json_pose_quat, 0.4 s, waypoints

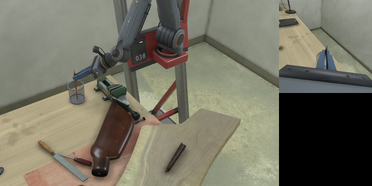R 4 -555 149, -55 -60 -58, -74 67 0, 7. Camera 1248 -1094 1141, -62 47 -63, 58 82 4
{"arm": {"position": [0.004, -0.555, 0.149], "rotation": [0.419, 0.363, -0.812, 0.185], "gripper": 0.007}}

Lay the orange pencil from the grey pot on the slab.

{"arm": {"position": [0.005, -0.556, 0.209], "rotation": [0.419, 0.363, -0.811, 0.185]}}
